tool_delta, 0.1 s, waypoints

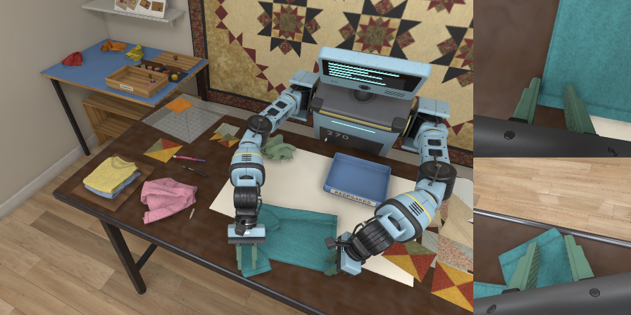R 21 881 473, 0 77 -64, -100 0 0, 33. L 272 883 468, -36 93 11, 26 -2 97, 30. Base. Camera 900, -1 68 74, 100 1 0

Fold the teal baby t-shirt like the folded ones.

R500500500500499499500 L499499500500500500500 B500500500
